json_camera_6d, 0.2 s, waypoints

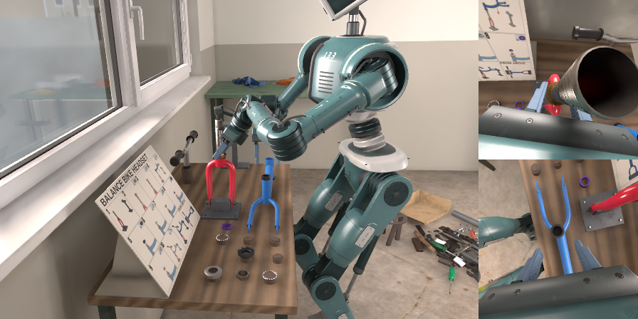R 100 9 1435, -1 100 0, -99 -1 11, 62. L -67 -21 1374, -52 71 47, 32 -34 88, 41. Base. Camera 662, -2 -94 -34
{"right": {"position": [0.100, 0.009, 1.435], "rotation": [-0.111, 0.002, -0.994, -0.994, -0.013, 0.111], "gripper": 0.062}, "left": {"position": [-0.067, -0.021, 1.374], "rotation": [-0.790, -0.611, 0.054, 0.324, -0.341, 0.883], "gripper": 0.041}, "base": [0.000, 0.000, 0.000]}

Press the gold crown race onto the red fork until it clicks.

{"right": {"position": [0.100, 0.009, 1.435], "rotation": [-0.112, 0.003, -0.994, -0.994, -0.013, 0.111], "gripper": 0.062}, "left": {"position": [-0.067, -0.019, 1.374], "rotation": [-0.791, -0.609, 0.055, 0.321, -0.338, 0.885], "gripper": 0.031}, "base": [0.000, 0.000, 0.000]}
